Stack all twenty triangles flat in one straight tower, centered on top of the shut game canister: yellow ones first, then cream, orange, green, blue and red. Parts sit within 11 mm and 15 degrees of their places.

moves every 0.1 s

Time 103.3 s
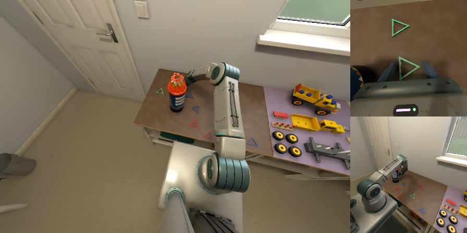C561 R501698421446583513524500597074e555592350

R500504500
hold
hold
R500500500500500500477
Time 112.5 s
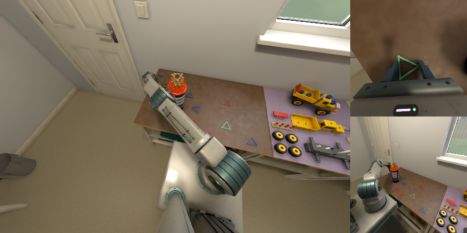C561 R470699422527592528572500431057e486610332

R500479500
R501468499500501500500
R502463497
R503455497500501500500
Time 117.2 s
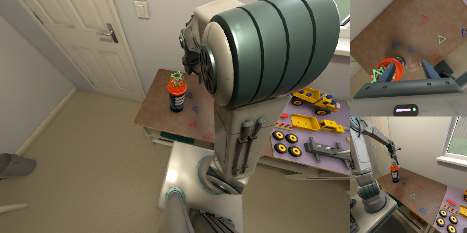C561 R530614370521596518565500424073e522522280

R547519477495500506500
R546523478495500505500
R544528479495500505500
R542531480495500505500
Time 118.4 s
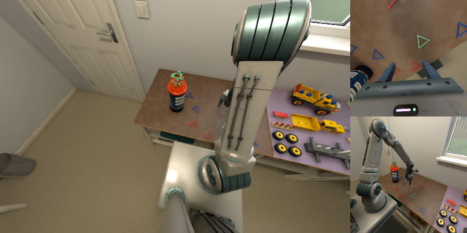C561 R579660346497600497566500425073e541530307

R529546485495500505500
R528546486496500505500
R526547487496500506500
R524546488496499506500
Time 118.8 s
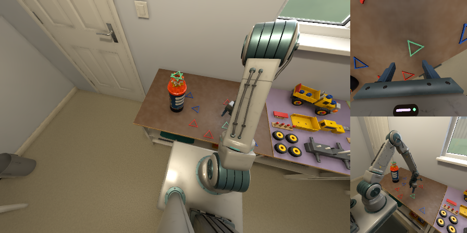C561 R590680341489599490566500425073e557543322

R520540489496499504500
R515530492497500503500
R509519495
R505510498499500501500
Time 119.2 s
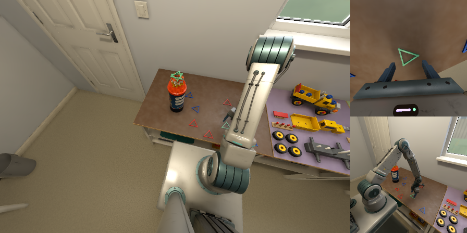C561 R596692338485598487566500425073e569555330

R502504499
hold
hold
R500500500
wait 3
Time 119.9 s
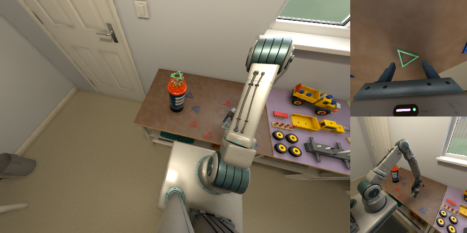C561 R596692337484598486567500426073e570556330

R500511499500496500500
R500521498500493500500
R500520498500494500500
R500512499
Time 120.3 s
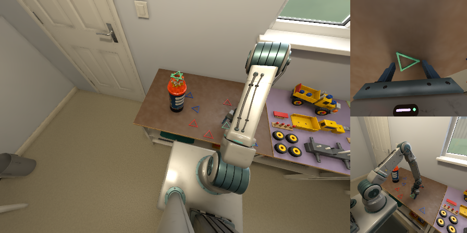C561 R596699337486598485572500430073e572560332

hold
hold
R500500500
R500500500500500500477
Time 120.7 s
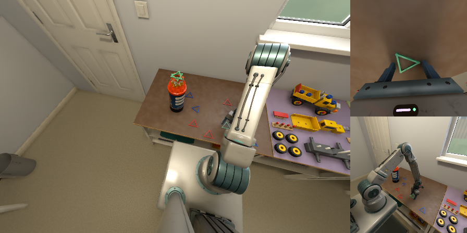C561 R596700337486598485572500431073e573561333

hold
hold
hold
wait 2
R500490500500500500490e493493498
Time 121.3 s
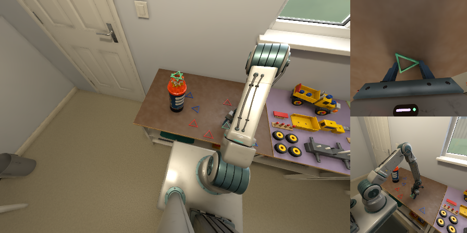C561 R596700337486598485572500431057e573561333

R499480500e487485494
R493470503500499500500
R485464507500497500500
R479457510500495500500
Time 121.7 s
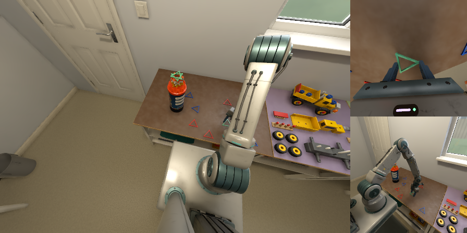C561 R593688338486598485573500432057e565552329

R475454512500493500500
R472453513499493500500
R471453514499494500500
R470454515500494500500
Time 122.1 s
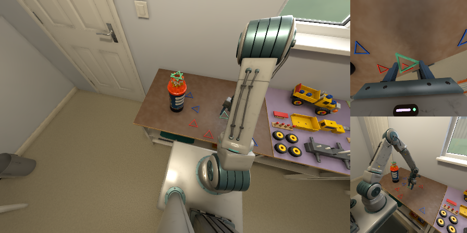C561 R584671343488598484579500439057e551539319

R469455515500494501500
R468457515500493501500
R466458516500493500500e479484476
R466459517500494500500
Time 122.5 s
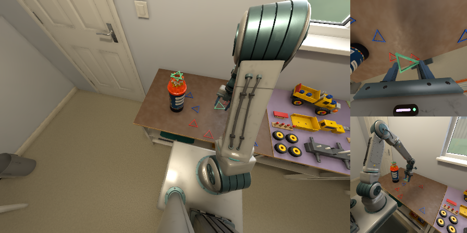C561 R568649350489598483585500447057e541530307

R464460517499494500500
R464461518499494500500
R463462519500493500500
R461463519500493501500
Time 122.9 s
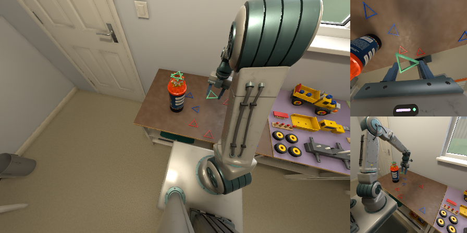C561 R553633358491598481590499455057e536526299

R460465519500494501500
R459468520500494500500
R456471521500493500500
R455474522500493500500
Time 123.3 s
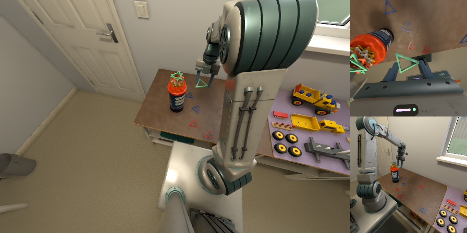C561 R535619366493598481593499464057e531526297

R454478523500494501500
R452484524500494501500e480512515
R452492524500494500500
R458500520500495500500
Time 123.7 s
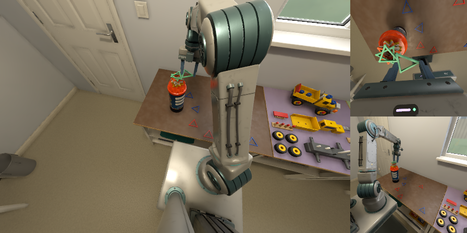C561 R515611376495598480596499473057e523531303

R469505515500496500500
R482505509
R490504505501499501500
R496502502
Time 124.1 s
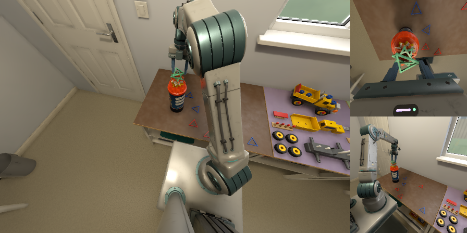C561 R505613381495598480597500477057e520535308

hold
hold
R500500500
R500500500
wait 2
R500507500
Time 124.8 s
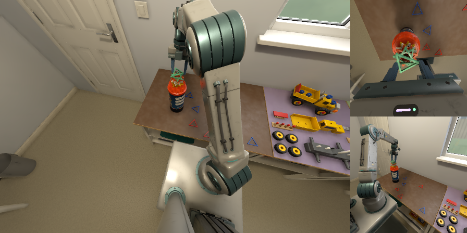C561 R505614381495598480597500477057e519535308

R500512499
R500512499
R500507500500499500517
R500503500
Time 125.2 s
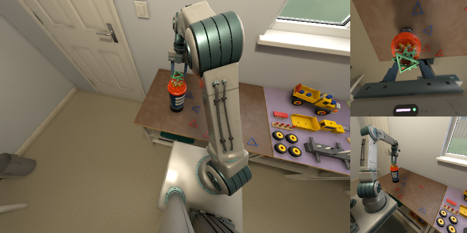C561 R505618381495598480597500477071e519536309

hold
hold
hold
hold
R500492500
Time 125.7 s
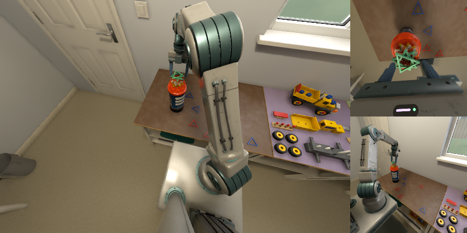C561 R505618381495598480597500478074e519536309

R503484500
R517481499501496500500
R533484497501492500500
R547489496502488500500
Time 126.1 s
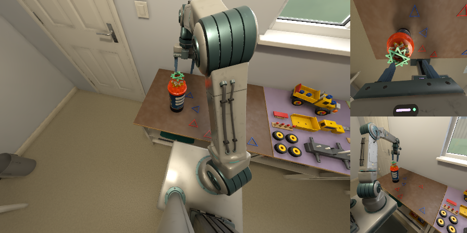C561 R514611380497598481599500485074e522533306

R553495496503486499500
R554507496503485499500
R550520496503485500500
R543534497503485500500e509500503
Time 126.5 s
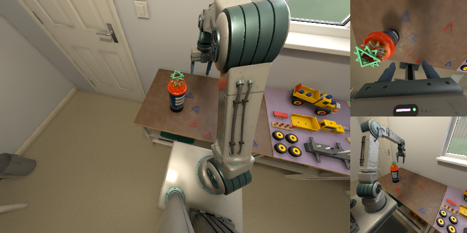C561 R536616379501599485600501507074e531530304

R535543498503485500500
R526549499503485500500
R520552500503485500500
R514554500503485500500
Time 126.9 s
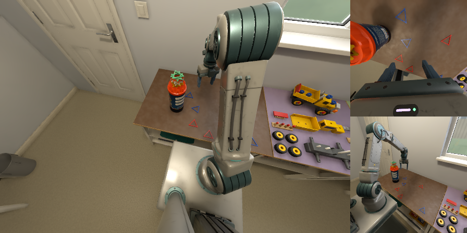C561 R546634378503599489596500527074e533532309

R508555500503485501500
R504556500503485501500
R503556500503485501500
R500556501503485502500
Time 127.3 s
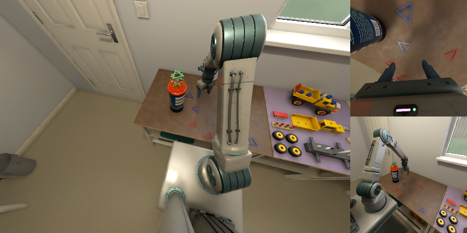C561 R548661378503600494587500550074e535539319

R497555501503485502500
R495555501503485502500e504527527
R494554501503485502500
R494546501503487501500
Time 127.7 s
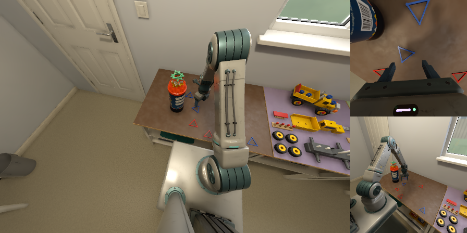C561 R546684379501600498574500568074e538551330

R495534501502490501500
R496521500501494501500
R498511500
R499504500
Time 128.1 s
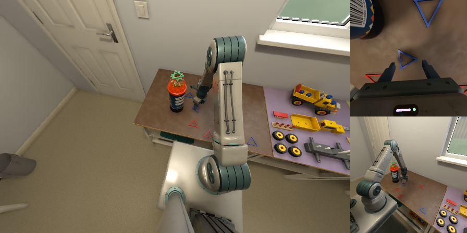C561 R545693379500600500568500573074e539557335

R500502500
hold
hold
R500499500
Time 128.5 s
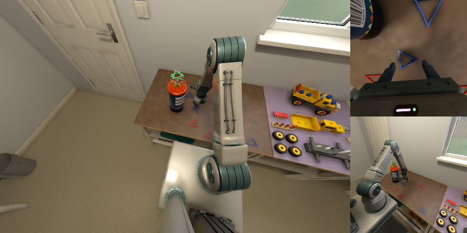C561 R545693379500600500569500573074e539558336

hold
hold
hold
R499511500
R498521501500501500500
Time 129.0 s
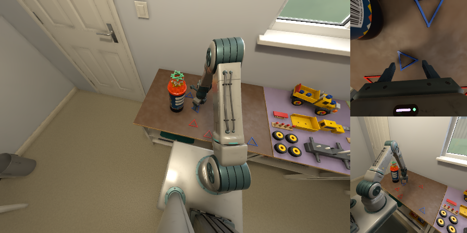C561 R544696379500600500569500573074e539559336

R499520501500502500500
R500511500
R500504500
hold
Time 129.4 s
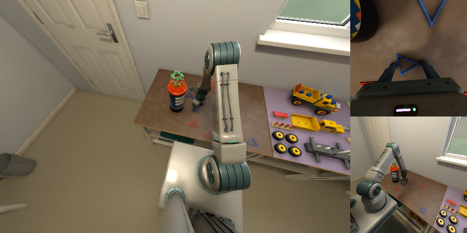C561 R544700379500600500570500572074e539563339

R500500500
R500500499500500500477
hold
hold
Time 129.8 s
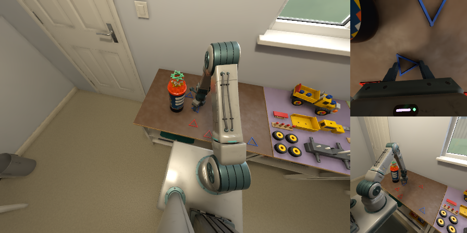C561 R544700379500600500570500572057e539563339

hold
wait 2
R501490500500500500490
R501479500
R504468500500501500500
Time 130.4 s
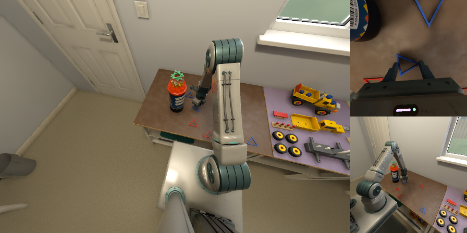C561 R545694379500600500570500571057e539560337

R508462499500503500500
R510453499500505500500
R510447499500505500500
R507444499499505500500
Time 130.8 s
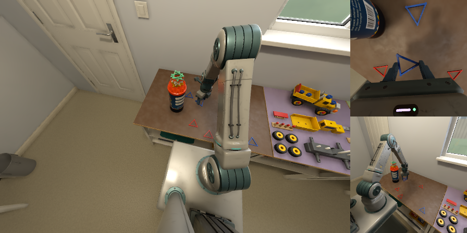C561 R548677379500600501574499568057e540547327

R505444499499506500500e496471469
R501443500500506500500e494473469
R498443500500505500500e495475469
R495444501500505500500
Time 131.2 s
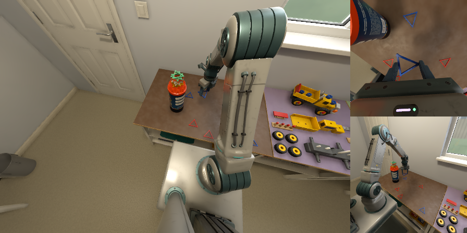C561 R549650379500600500580500560057e539535314

R492445501499506500500
R486446501499506500500
R482447502500505500500
R475450503500505500500
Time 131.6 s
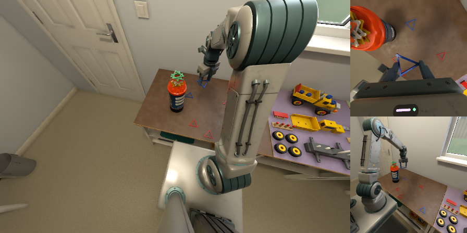C561 R542627380500600500584500554057e537528302

R468454503500506500500
R460463504500506500500
R454471505500505500500
R449483506499505500500
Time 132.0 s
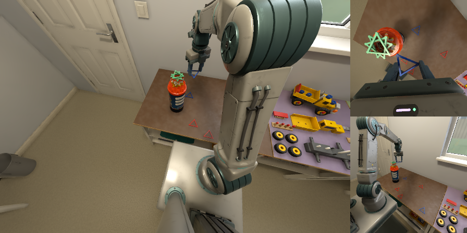C561 R525612381500600500589499546057e533526297

R448493506500505500500
R454502505500505501500
R465505503500504501500
R479506502
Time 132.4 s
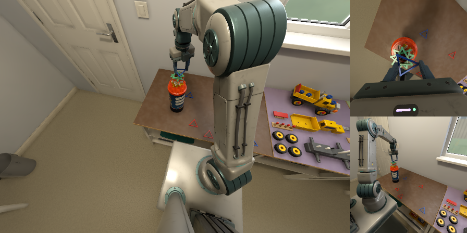C561 R507612383500600500591500541057e527529300

R489503501
R496502500
hold
R499500500
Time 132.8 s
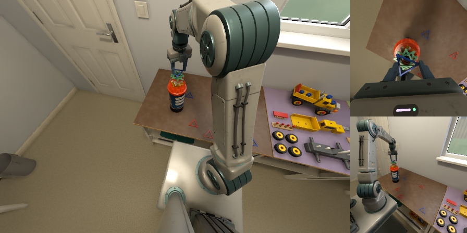C561 R505613383500600500591500541057e525529301

hold
R500500500
hold
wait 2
R501506500
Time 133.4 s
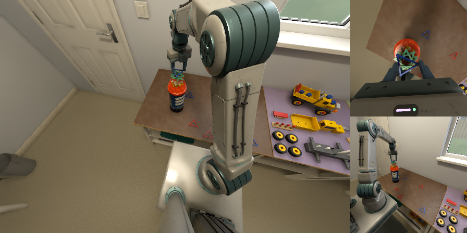C561 R505613383500600500591500541057e525529301

R501512501e495503502
R500512501
R500507500500500500517
hold
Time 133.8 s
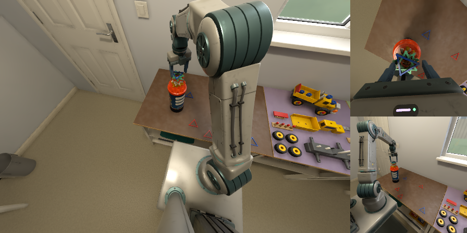C561 R505617383500600500591500541074e524530302

R501501500
hold
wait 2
R500492500
R502484502
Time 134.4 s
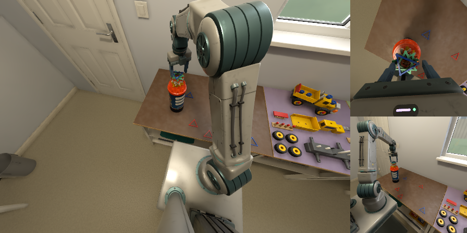C561 R505616383500600500591500541074e524530302

R511481512500497500500
R522484524500493500500
R531489535500489500500
R535495540500487500500
